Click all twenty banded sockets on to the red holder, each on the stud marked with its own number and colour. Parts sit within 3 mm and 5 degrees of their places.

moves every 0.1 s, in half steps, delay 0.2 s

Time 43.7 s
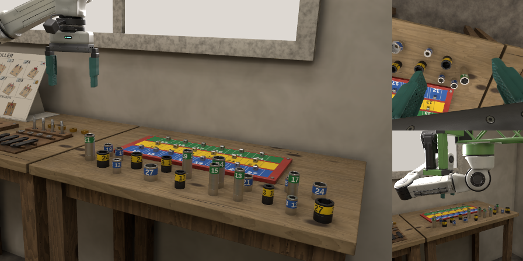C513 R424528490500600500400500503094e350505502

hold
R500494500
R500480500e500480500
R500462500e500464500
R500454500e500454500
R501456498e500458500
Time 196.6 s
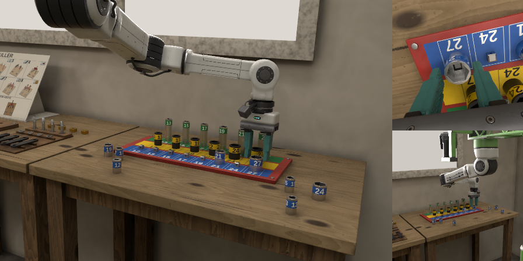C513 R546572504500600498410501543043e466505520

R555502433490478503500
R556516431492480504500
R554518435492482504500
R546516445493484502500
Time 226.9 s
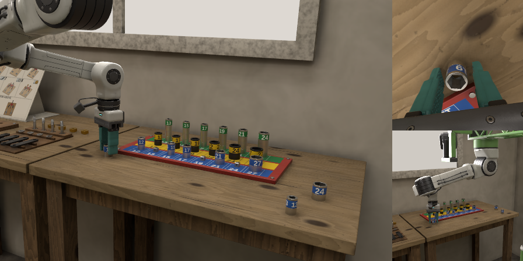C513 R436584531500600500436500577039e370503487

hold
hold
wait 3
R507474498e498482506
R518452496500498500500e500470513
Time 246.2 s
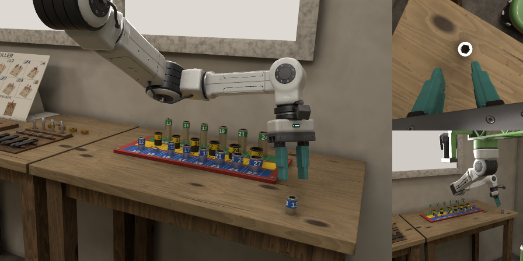C513 R557570448506597477403500474039e484523505

R493548478525500507500
R496550492523500507500e534496478
R499546497516500504500e521500484
R501536498e508506490
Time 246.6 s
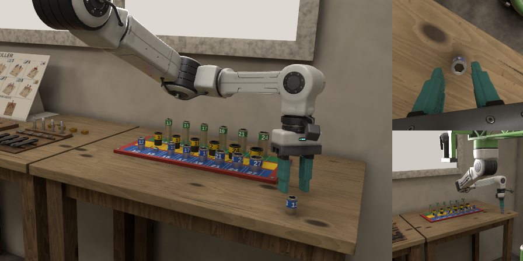C513 R556579443501600497403500474039e494521500

R498520499502500501500e500506496
hold
R500500500
R500500500500500500461
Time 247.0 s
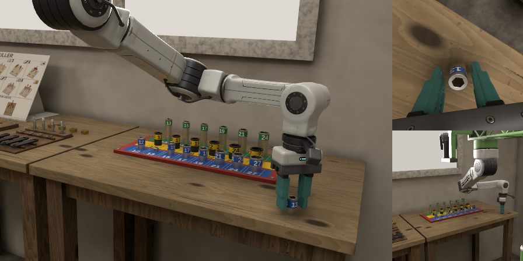C513 R556584443500600500403500474039e495522499

hold
hold
hold
hold
hold
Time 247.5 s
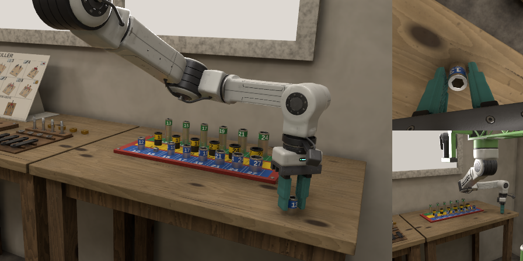C513 R556584443500600500403500474023e495522499

hold
hold
R492478510500502500500
R478460524
R459464547500504500500
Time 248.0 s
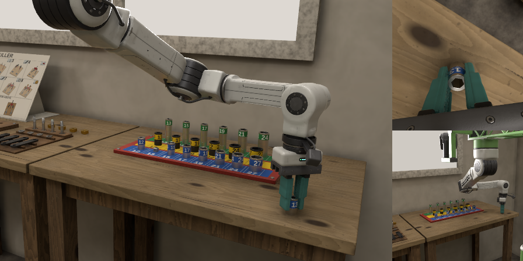C513 R555581444500600500403500475022e494521499

R441480566500508500500e429488553
R430486579500508500500e415486556
R429486580500508500500e408486553
R429488580499508502500e406484546
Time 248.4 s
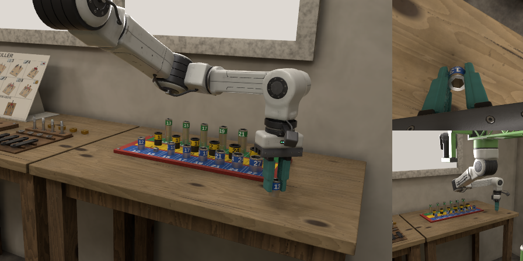C513 R544577456501600500402501479022e480519510

R428488580499508502500e402482540
R429488580500508500500e400478533
R429488580502508501500e400476529
R430486579501508503500e401478521
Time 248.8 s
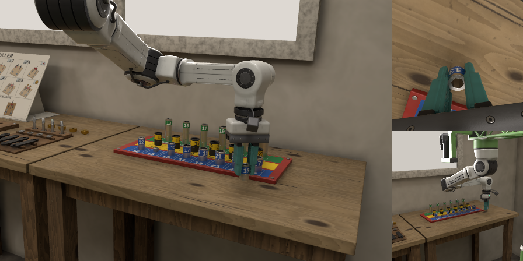C513 R529574474501600500401501485022e459515519

R429486580499506502500e398474515
R429488580500506500500e397472508
R429488580500508500500e399470503
R430488579500508500500e403470496
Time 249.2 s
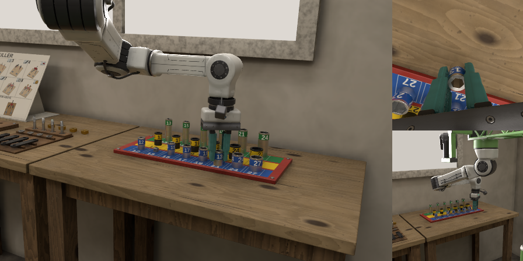C513 R512571493500600500400500491022e437509522

R429488580500508500500e407470491
R429488580500508500500e411472486
R429486580501508503500e418470484
R429486580502506501500e427476479
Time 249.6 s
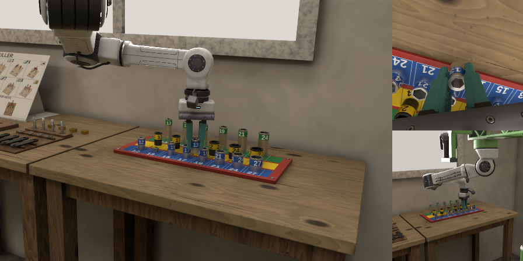C513 R498569508500600500400500497022e416503520

R430488579500506500500e434478477
R429488580500508500500e438476477
R430490579500508500500e446478478
R437504571500508500500e458488480
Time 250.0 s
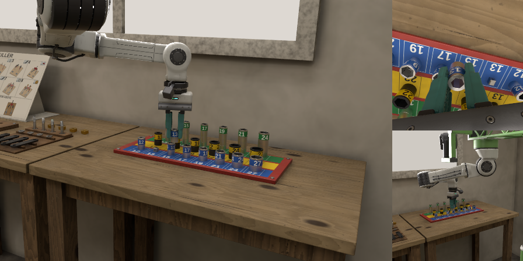C513 R481566528500600500400500503022e402498516

R449520558502506501500
R470538536502504501500
R488546515500504500500
R497530503
